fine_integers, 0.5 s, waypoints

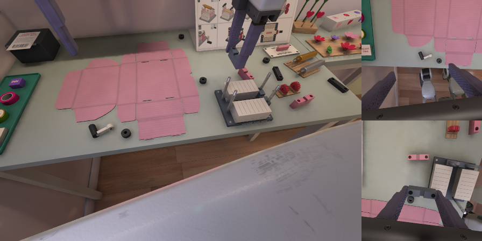R 457 -304 119, 1 0 -100, -99 16 -1, 65. L 419 135 245, 0 0 -100, 0 -100 0, 128. Base. Head -20 57. Camera 136 -23 387, 51 -18 -84, -33 -94 0
45707,-30400,11922,-20298,23790,-89,6549,41943,13529,24520,31412,18,-20,12800,0,0,0,-3403,9946

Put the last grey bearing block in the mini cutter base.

37591,-25011,14278,-20155,24115,39,5549,41937,13531,24527,31413,16,-2,12800,0,-3,-2,-3282,9864
